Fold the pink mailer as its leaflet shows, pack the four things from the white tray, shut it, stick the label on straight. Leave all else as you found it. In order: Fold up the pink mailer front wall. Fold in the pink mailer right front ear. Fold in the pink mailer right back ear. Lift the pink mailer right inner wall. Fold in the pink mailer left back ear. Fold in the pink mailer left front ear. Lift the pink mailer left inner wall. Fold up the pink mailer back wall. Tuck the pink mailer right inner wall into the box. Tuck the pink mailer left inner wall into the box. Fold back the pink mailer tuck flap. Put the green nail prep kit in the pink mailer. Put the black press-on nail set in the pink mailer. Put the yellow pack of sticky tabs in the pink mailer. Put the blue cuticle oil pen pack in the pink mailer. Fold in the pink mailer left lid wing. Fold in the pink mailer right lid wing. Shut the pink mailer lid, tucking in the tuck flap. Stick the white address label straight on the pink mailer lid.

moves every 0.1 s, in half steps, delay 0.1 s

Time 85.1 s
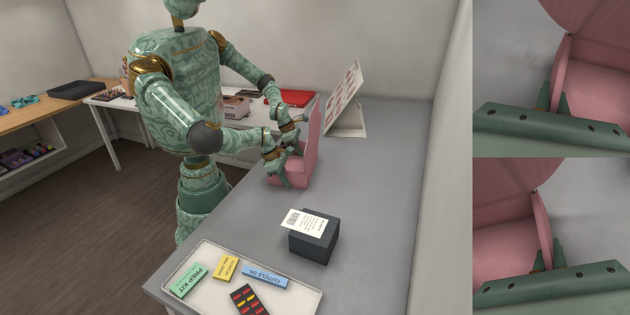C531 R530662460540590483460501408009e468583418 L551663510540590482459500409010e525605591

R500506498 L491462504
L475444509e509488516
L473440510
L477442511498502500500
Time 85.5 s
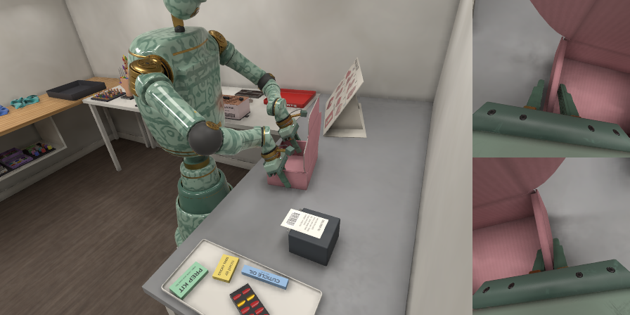C531 R530662460540590483460500408009e468583417 L549656511541589482459500409029e526604594

L485432513496516501500
L494420517494534501500
L512416521489558502500
L526416520485576503500
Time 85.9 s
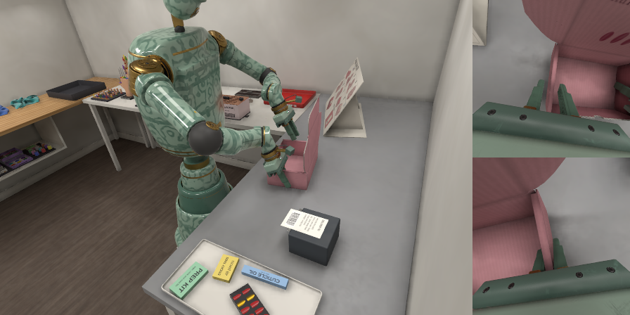C531 R530662460540590483460500408009e468583418 L546639515537588471443497418029e529595606

L534414522483584502500
L536412520482586500500
L543412510472582498500
L549414499462576496500
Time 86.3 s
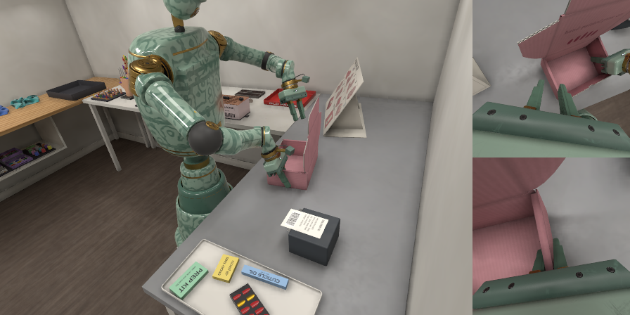C531 R530662460540590483460500408009e468583417 L552621520510583446406489467029e530581621

L553414491453572491500
L554418486449568491500
L546428469450556493500
L533442452456544496500
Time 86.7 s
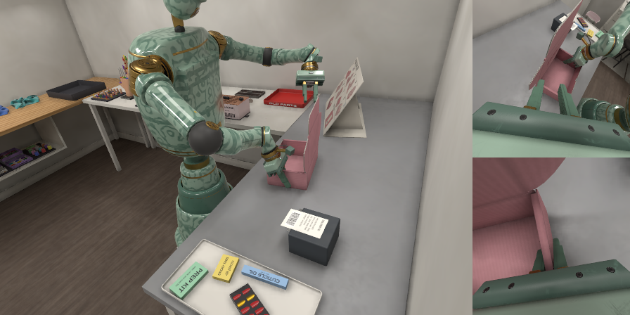C531 R530662460540590483460500408009e468583417 L564603518478561424403493522029e534581614

L519464443467528501500
L505482440477512503500
L488508436489504504500
L476528433498500502496
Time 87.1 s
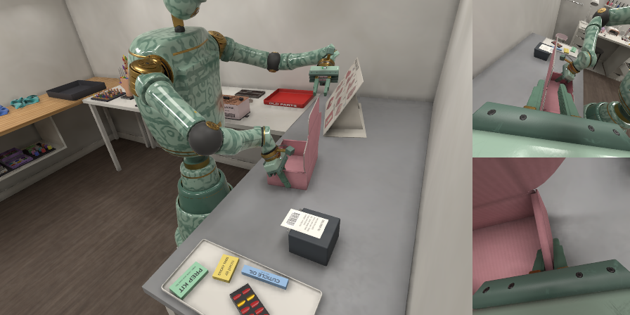C531 R530662460540590483460500408009e468583417 L568596507463544418409499540029e537584602

L476530441
L481522459500498500473
L488512479
hold
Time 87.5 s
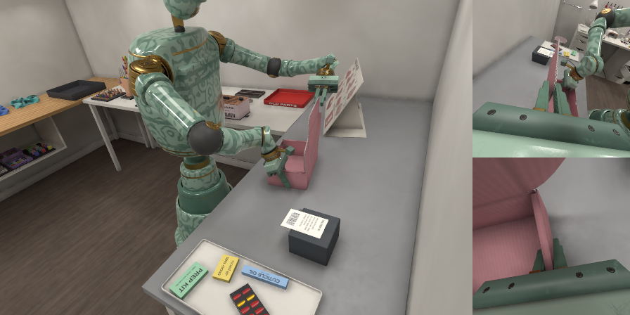C531 R530662460540590483459500409009e468583417 L563601495463542417409499540003e536588594

hold
L497506495498500498500
L493508496492500480500
L486508499484498460500
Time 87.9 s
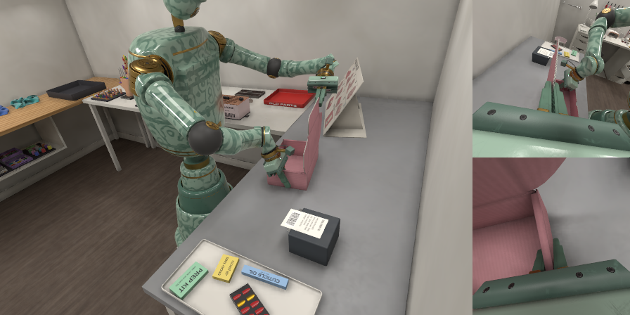C531 R530662460540590483459500409009e468583417 L563601495463542417409500541003e536589594

L481514504476498441500
L478518505470498426500
L479522503467498419500
L481526502465498418500
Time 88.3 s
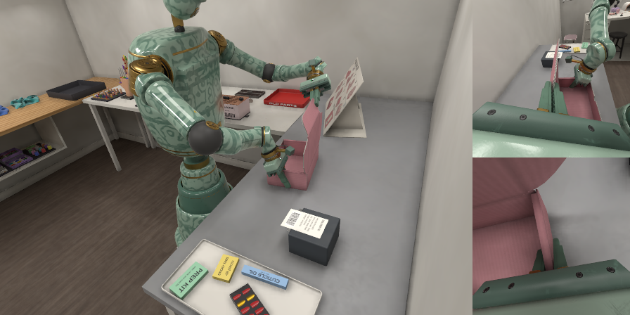C531 R530662460540590482459500409009e468583418 L559602496480537410418544537003e529597603

L484530500465498418500
L484532500467498419500
L488532499467500421500
L493534496469500421500
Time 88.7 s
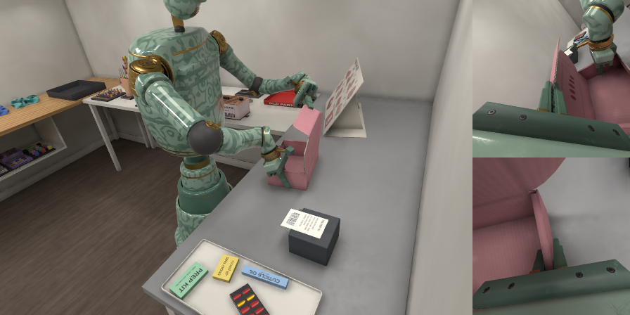C531 R530662460540590482459500409009e468583417 L556606498498517401461591516003e511613606

L495532495471498428500
L497528493475498439500
L499518494486498464500
L499508494496498489528
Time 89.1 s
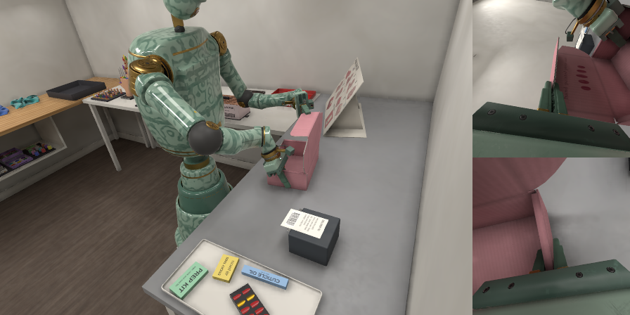C531 R530662460539590482459500409009e468583418 L555612498500491400518598491003e495624594

L499502494506498510500
L498498500511498523532
L497494524515500532500
L498488555519500541500
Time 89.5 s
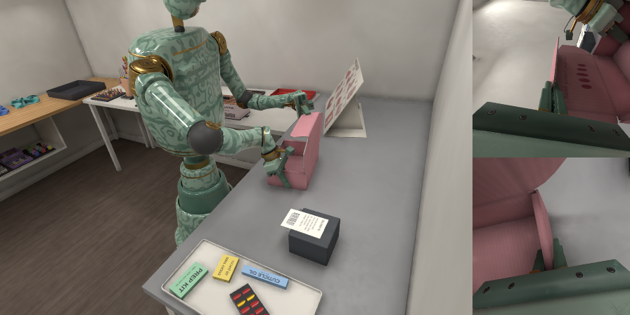C531 R530662460540590482459500409009e468583418 L555611498502494400512599494003e496624596

L506476583522500550500
L507468588525500555500e542428614
L514478565525494551500
L524492540529488545497
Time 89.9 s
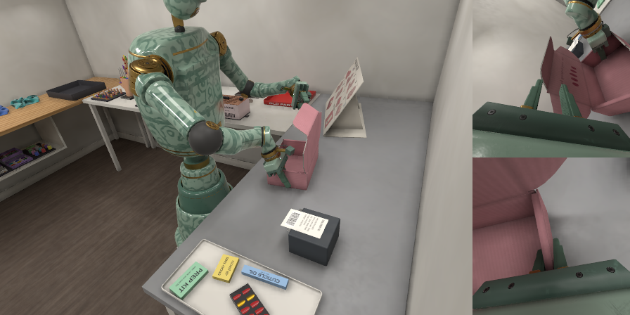C531 R530662460540590483460500409009e468583418 L555607513501511401477597510035e503614616

L535500535538484552500
L543504538546482560500
L545506535549480564500
L542506522551480565496
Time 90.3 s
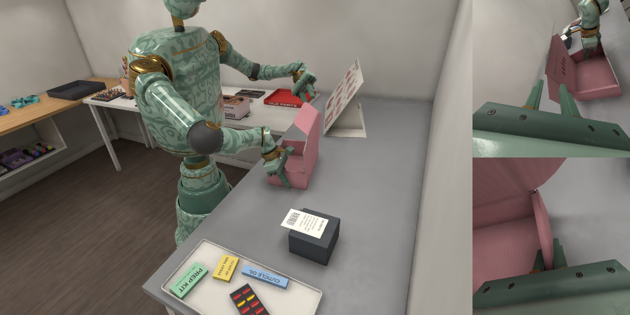C531 R530662460540590483460500409009e468583418 L563607523502543410435569532032e519592627

L535510491555484564500
L527514463556490560500
L520512455548492550500
L516508465539494537500
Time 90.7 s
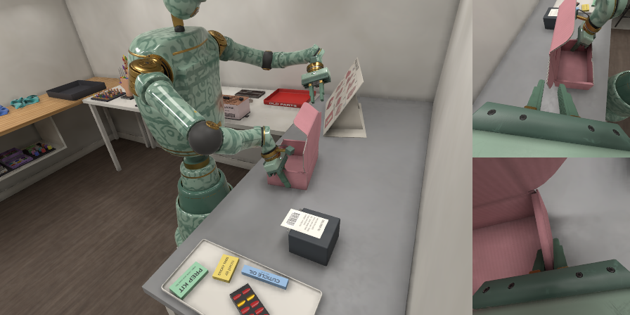C531 R530662460540590483460500408009e468583418 L570610521486571431412522541028e533583614

L508502481522498519500
L501498494507500506500
hold
hold
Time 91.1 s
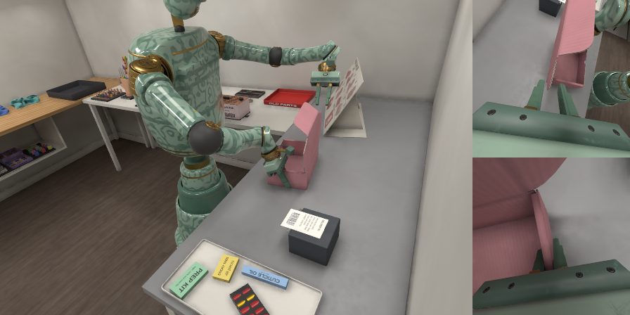C531 R530662460540590483460500408009e468583418 L572611516474579444409499541028e540577601

hold
hold
hold
L498500500
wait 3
R500496498497500495519
R498482498
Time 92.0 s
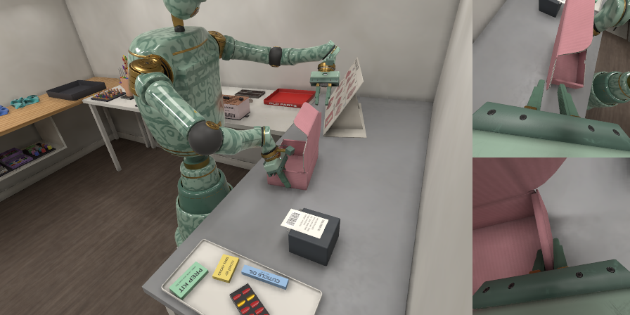C531 R530662460540590483460500408009e468583418 L572611516474579444409499541028e540577602

R489458504
R477442511
R475442513e498470483
R474446508500500500507
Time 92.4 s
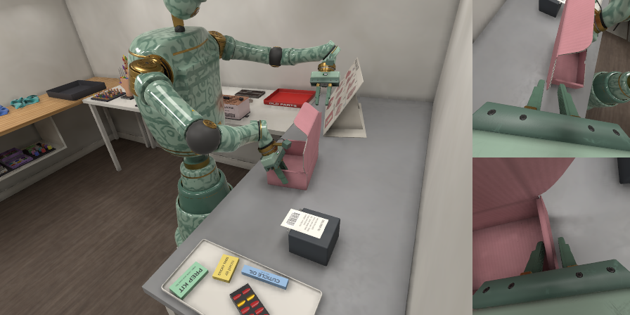C531 R528655461542589482460500408028e467580415 L572611516474579444409499541028e540577602

R467440493503500507500
R455436471506502512512
R441446435507514514500
R427464404509532516504
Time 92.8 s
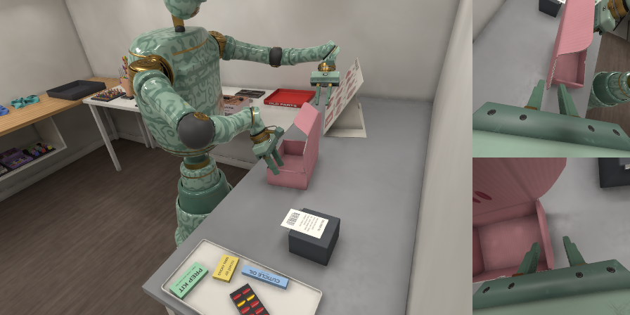C531 R519640458537591484458501409047e459569406 L572611516474579444409499541028e540577602

R418480391508550510500e405462448
R414490390505564503504
R410496392503570503500
R410498392502572502504
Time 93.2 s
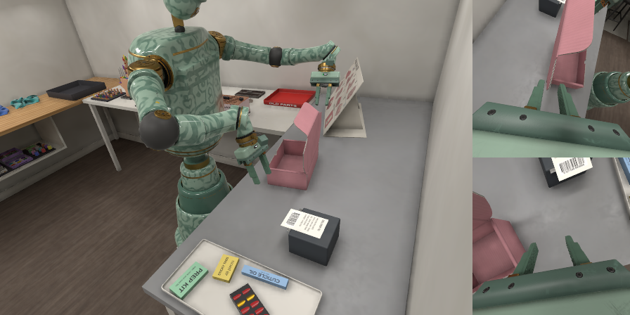C531 R503636437526594478431502427055e443564398 L572611516474579444409499541028e540577602

R410500390502572502500
R410500390502572502504
R408500389502572502500
R408500389502572500505
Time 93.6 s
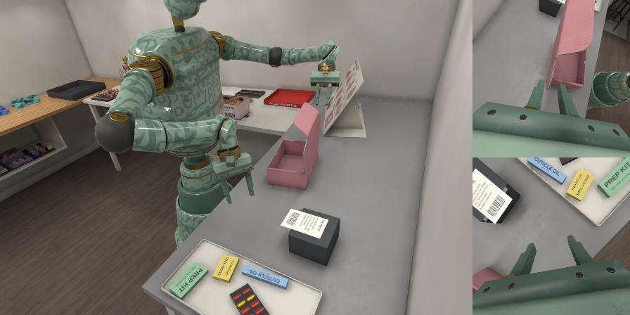C531 R482636410508595470402502480063e414559394 L572611516474579444409499541028e540577602

R410502392502570500500
R413508394502570502503
R416526399502568502500 L500500500
R419544404502562500500
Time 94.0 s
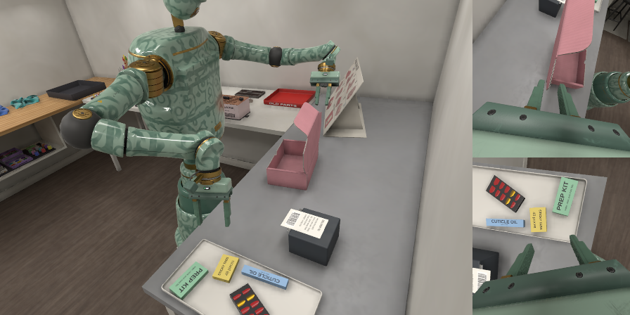C531 R463638387492596473406501533071e400556397 L572611516474579444409499541028e540577602

R434546422500550500500
R452536442500536502500
R474518470500520502500
R492504490498506500503
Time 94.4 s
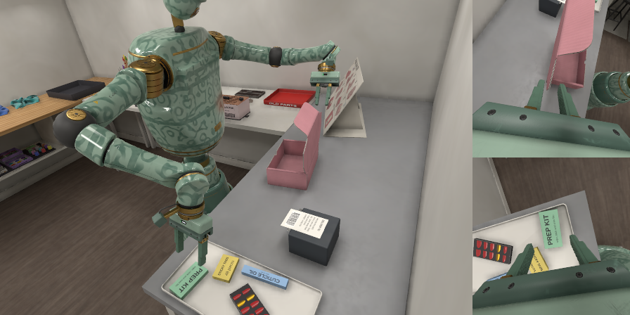C531 R450647371482596479422500563071e399557397 L572611516474579444409499541028e540577602

hold
hold
hold
hold
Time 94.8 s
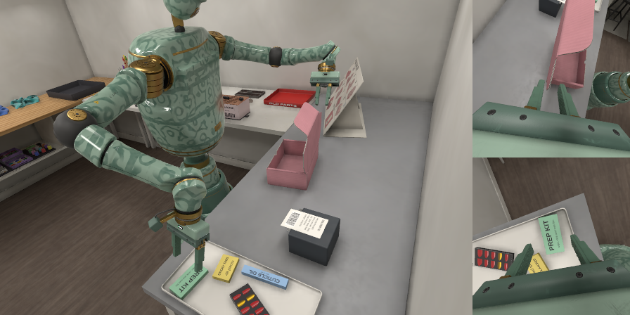C531 R450647370483596478423500564074e399556397 L572611516474579444409499541028e540577602

R498522500500500500497
R495546495
R494556492
R494556492
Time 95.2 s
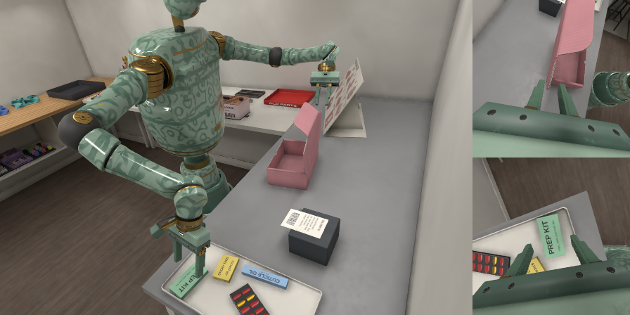C531 R449654370482596478423500564074e401558396 L572611516474579444409499541028e540577602

R493546494500498500500e526510496
R497530495
R498512498500500498497
R496504501500500500500
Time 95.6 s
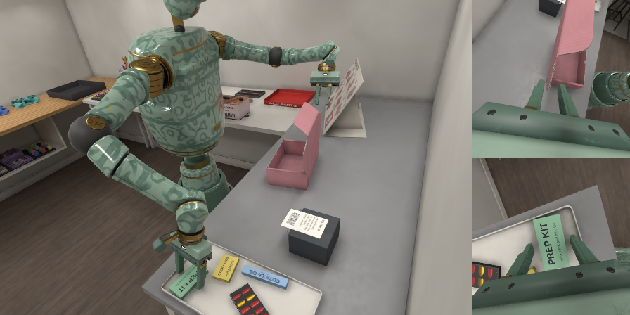C531 R448663368482596479423500563068e407561396 L572611516474579444409499541028e540577602

hold
R500498500500500500497
hold
R500500500500500500497
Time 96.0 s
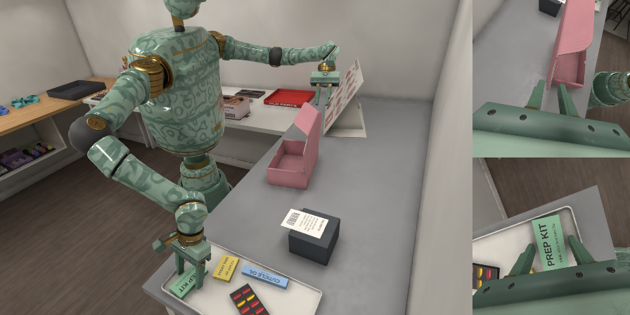C531 R448663368482596479423500563065e407561396 L572611516474579444409499541028e539577602

R500500500
R500500500500500500497
hold
R500498502500500500497
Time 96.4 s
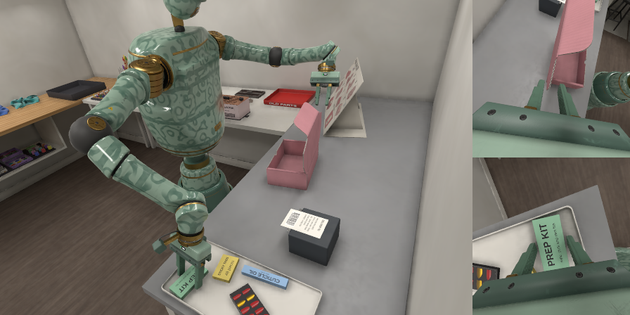C531 R448663368482596479423500563059e407561396 L572611516474579444409499541028e540577602

hold
R500498500500500500497
hold
R500500500500500500497
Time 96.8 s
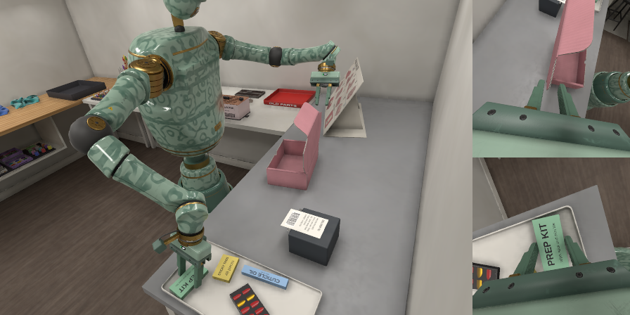C531 R448663368482596479423500563053e407561396 L572611516474579444409499541028e539577602

hold
R498500500500500500497
hold
R500496502500500500497
R502486502500500500497
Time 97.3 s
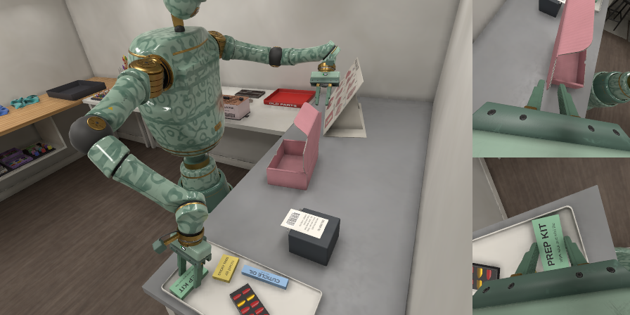C531 R448663368482596479423500563050e407561396 L572611516474579444409499541028e539577602

R503470505500500500497
R506450510500500500497
R508436510
R505456507500500500497
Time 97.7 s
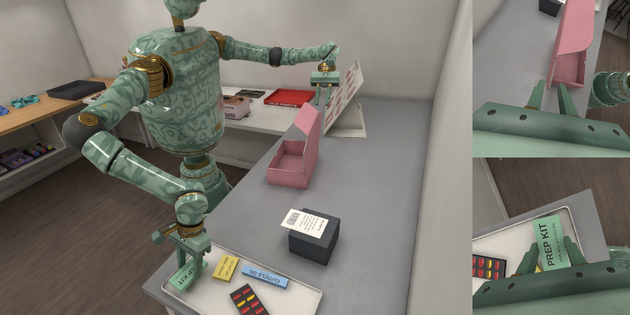C531 R449654370482596479422500563049e403559396 L572611516474579444409499541028e540577602

R502484502
hold
hold
R519478527500488500500
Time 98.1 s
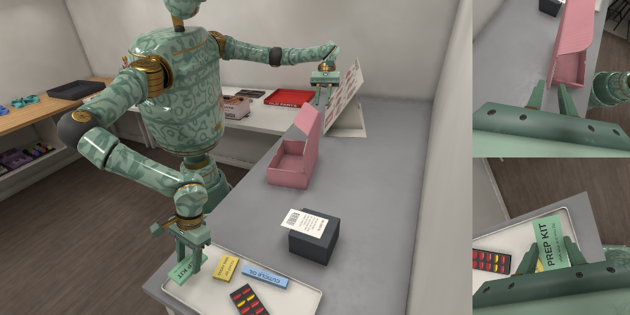C531 R450651370482596479423500563049e401557396 L572611516474579444409499541028e539577602

R541456554500474500500
R563438576500462500500
R576434591500454500500
R583456603502446500500
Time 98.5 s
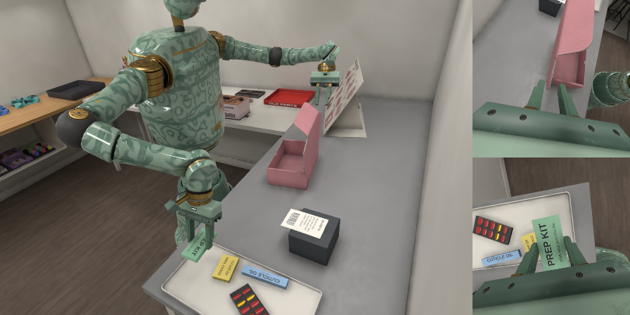C531 R462639386489596474408500540049e402556396 L572611516474579444409499541028e539577602

R590482612502442500500
R593496617502440500500e595512489
R594498618502440500500
R594498618500440500500
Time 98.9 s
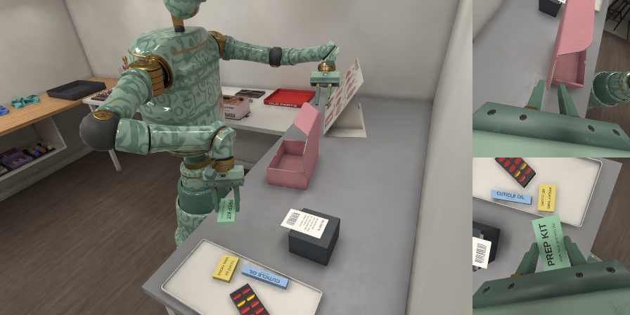C531 R479636408499596472400500502049e415558394 L572611516474579444409499541028e540577602

R592502619502440498500
R593500617502440498500
R594500618502440500500e621514535
R594500618500442500500e619512545
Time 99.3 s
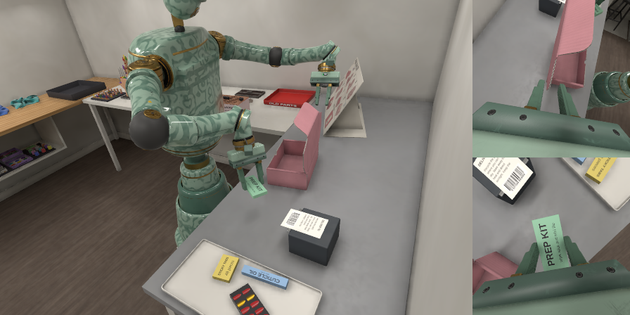C531 R502636437513596476412499452049e448563399 L572611516474579444409499541028e540577602

R594498618500440498500e609514555
R593500617502440498500
R593500615502442500500
R590500612502448500500
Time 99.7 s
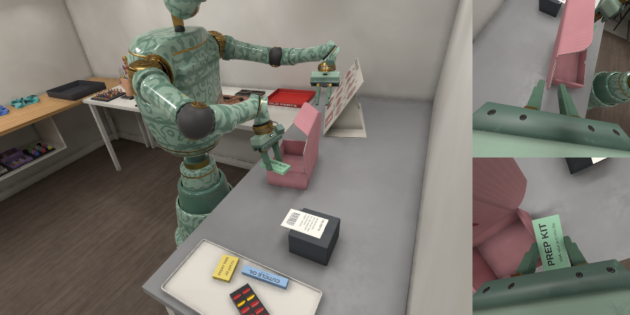C531 R520636459521596482438499422049e466566409 L572611516474579444409499541028e539577602

R582500611502458498500
R571500602500476498500
R561502594
R555508584
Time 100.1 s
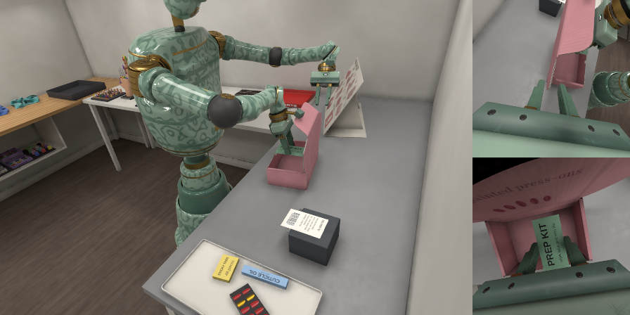C531 R538637486524596488460499408049e486569432 L572611516474579444409499541028e539577602

R547520572
R529552543
R511582515
R500590498
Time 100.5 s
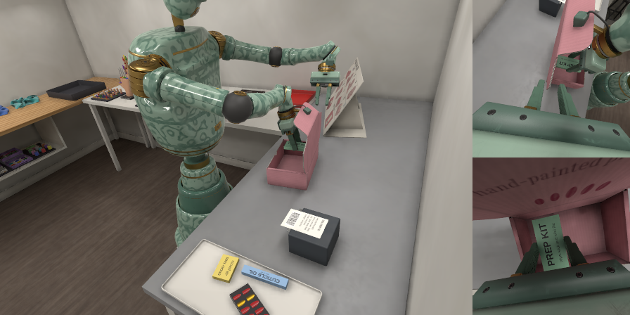C531 R545647497524596488460499409049e490577446 L572611516474579444409499541028e539577602

R499582496
R499562496500500498500
R499540496
R499518496
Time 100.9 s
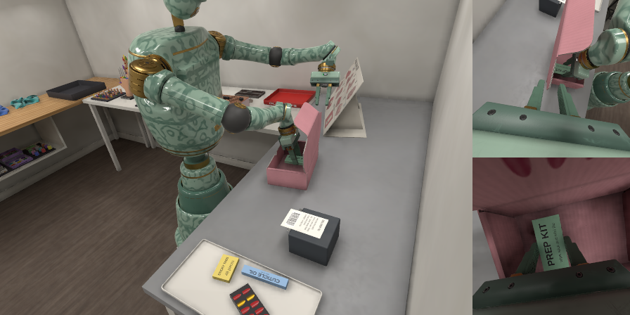C531 R545660496525596489460500409049e488584449 L572611516474579444409499541028e539577602

R498506498
hold
hold
R500498498500500500511
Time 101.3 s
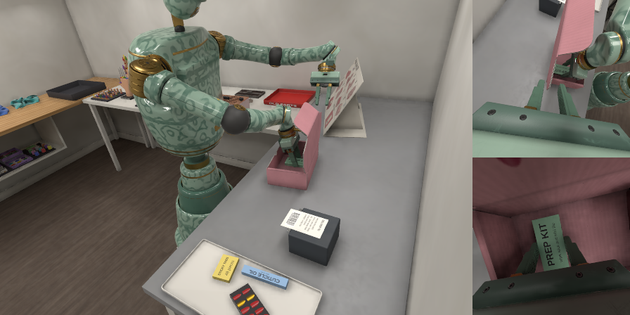C531 R545662496525596489459500409049e488585449 L572611516474579444409499541028e539577602

hold
hold
hold
R498496502
R498478502
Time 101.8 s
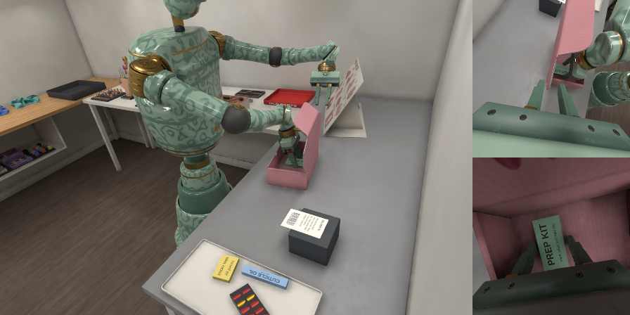C531 R545662496525596489460500409060e488585449 L572611516474579444409499541028e539577602

R496454501
R488426499e510456472
R479410495e509442461
R464412478
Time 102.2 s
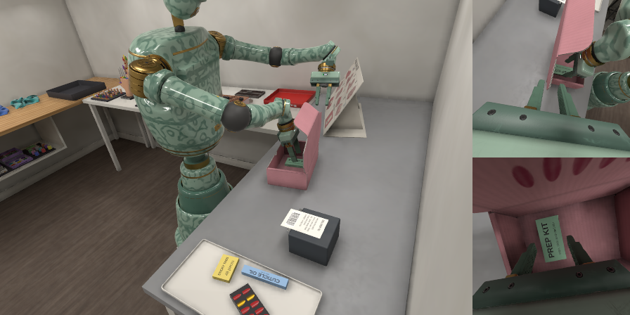C531 R544652496525596489460500409060e489580445 L572611516474579444409499541028e540577602

R451424452500502500500
R444452414500508500500
R442480382500512502504
R446496365500516502500
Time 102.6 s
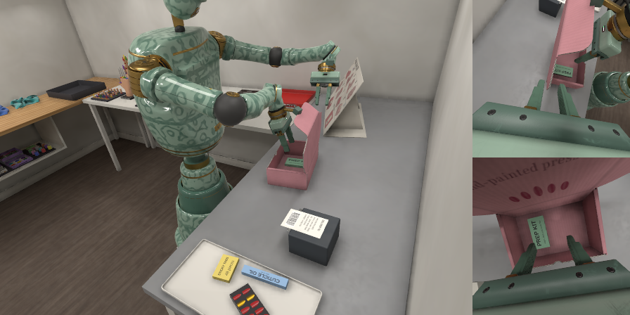C531 R534637485526596488458501409060e485569430 L572611516474579444409499541028e540577602

R451502362500518502500
R451502362500518502500
R452502360500518502504
R452500360500520502500
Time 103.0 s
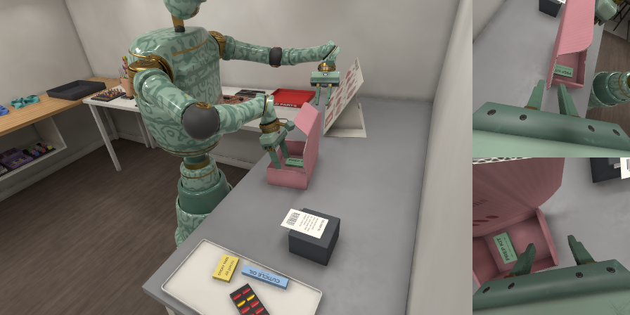C531 R524636456524596486447501415064e465567409 L572611516474579444409499541028e540577602

R451500362500520502500
R453500364500518500500
R453500364498518500504
R453498364498518502500
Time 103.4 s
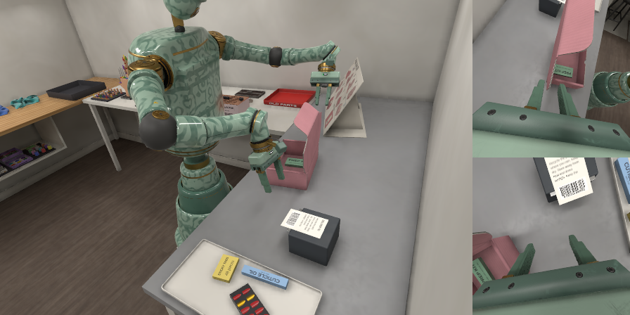C531 R512636422521596483434501425072e437563396 L572611516474579444409499541028e540577602

R453498362500518502503
R453500362500520500500
R453500364498520500500
R452502366500518500500
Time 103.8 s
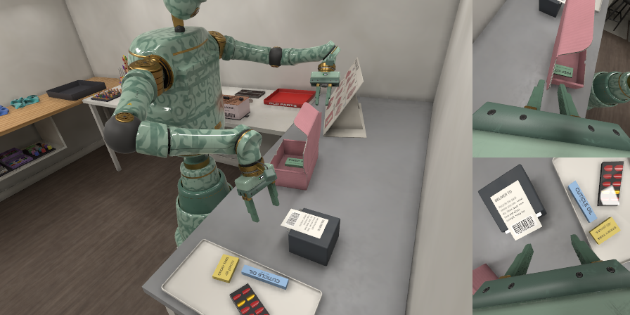C531 R504636395519596480425501433075e425561394 L572611516474579444409499541028e540577602

R454506367500518500504e476490499
R457526371498518500500
R459546380498516502500
R465550402498512502500
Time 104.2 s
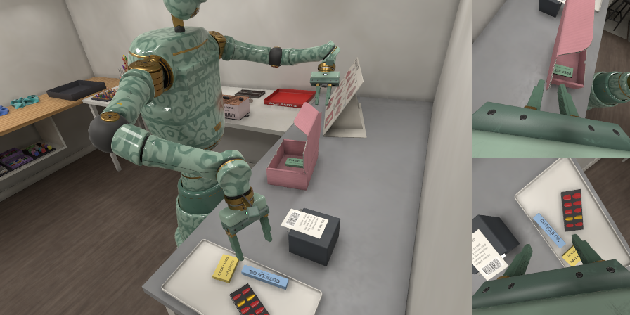C531 R494639366516596478417501444079e419560394 L572611516474579444409499541028e540578602

R475540427498510500500
R486522460
hold
hold
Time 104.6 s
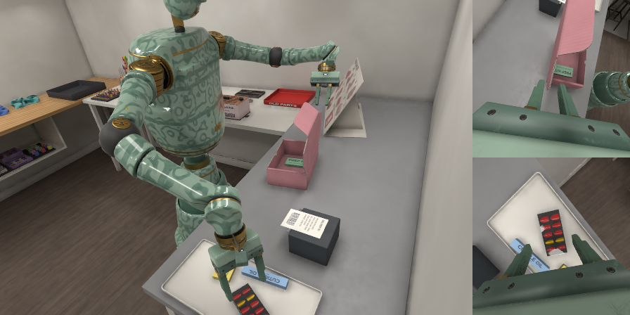C531 R488648348514596476413500451079e423565395 L572611516474579444409499541028e540578602

hold
hold
hold
hold
R502498502
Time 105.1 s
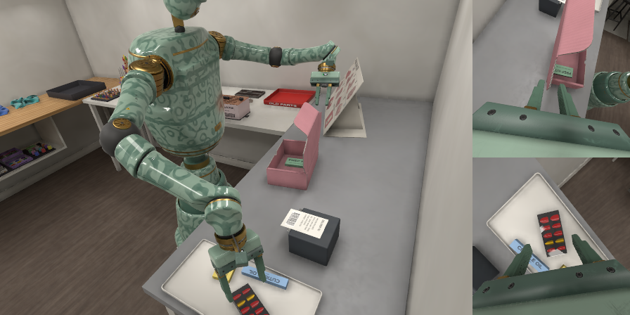C531 R488648349514596476413500451079e423565395 L572611516474579444409499541028e540578602

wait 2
R500500502
hold
R498512498
R499530494
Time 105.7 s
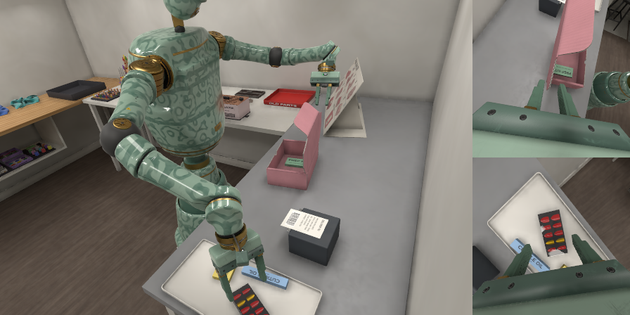C531 R489648349514596476413500451079e424565395 L572611516474579444409499541028e540578602

R502546492500502500496
R502554492
R502550492
R501536494
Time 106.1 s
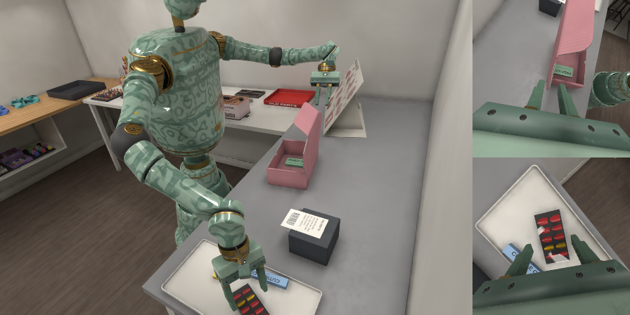C531 R489657347513596476413500451075e428570396 L572611516474579444409499541028e540578602

R500520498
R498508500
hold
hold
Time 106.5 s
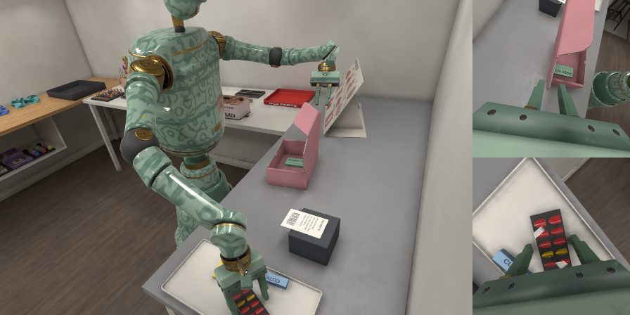C531 R489663347514596476413500452075e431573397 L572611516474579444409499541028e540578602

R500498500500500500497
hold
R500500500500500500497
R500500500500500500497
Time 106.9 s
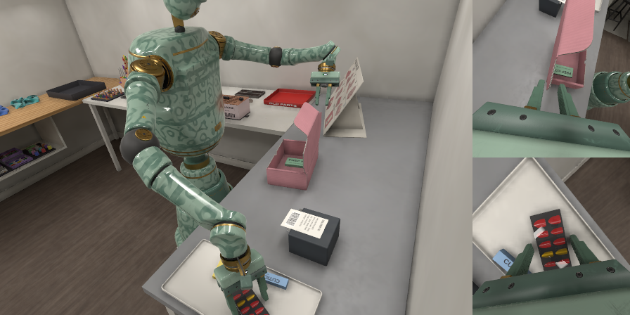C531 R489663347513596476413500452072e431573397 L572611516474579444409499541028e540578602

R500498500500500500497
R500498500500500500497
R500500500500500500497
R498500502500500500497
